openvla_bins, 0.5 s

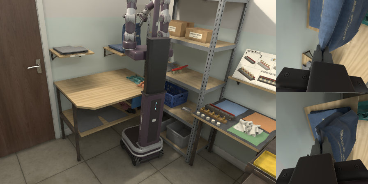R 23 -782 2300, -39 55 74, 49 80 -34, 9. L -135 -736 2182, -39 55 74, 49 80 -33, 8. Base. Camera 1744, 6 -90 -43

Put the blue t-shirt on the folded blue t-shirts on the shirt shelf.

96 135 174 126 129 126 14 97 135 174 125 129 128 14 128 128 128
